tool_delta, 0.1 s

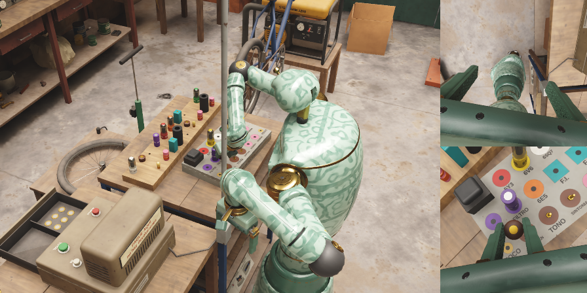R 3 1265 1491, -28 84 47, 86 0 51, 29. L 42 1056 881, 0 100 1, -72 0 69, 110. Base. Camera 1390, 0 64 77, 100 0 0

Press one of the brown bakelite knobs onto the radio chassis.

R484516511495499506472 L500501500 B500500500
